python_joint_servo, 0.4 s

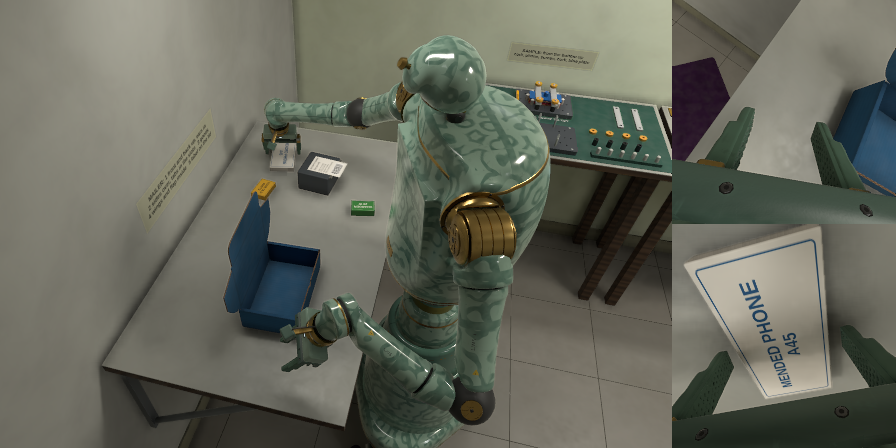R joints 26 47 -6 56 60 -97 -72, 401 -646 28, -4 -27 -96, 99 -13 -1, 104. L joints 5 38 -16 131 55 -95 68, 421 244 141, 57 -15 -81, -1 -99 17, 55. Torso joints 409. Base. Camera 387 841 1145, -8 -70 -71, -99 11 1
right.servo_j([0.451, 0.823, -0.105, 0.970, 1.041, -1.688, -1.256])
right.gripper.move(0.104)
left.servo_j([0.079, 0.670, -0.284, 2.280, 0.963, -1.660, 1.181])
left.gripper.move(0.055)
torso.move(0.409)
base.move(0.000, 0.000, 0.000)

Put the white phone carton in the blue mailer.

right.servo_j([0.458, 0.813, -0.116, 0.935, 1.020, -1.643, -1.279])
right.gripper.move(0.099)
